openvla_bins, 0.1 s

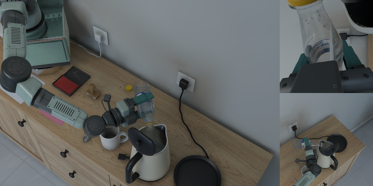R 35 36 1318, 88 -37 31, 2 68 73, 64. Camera 1309, 0 -59 -81

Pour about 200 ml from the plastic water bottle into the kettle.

128 128 128 128 128 128 157
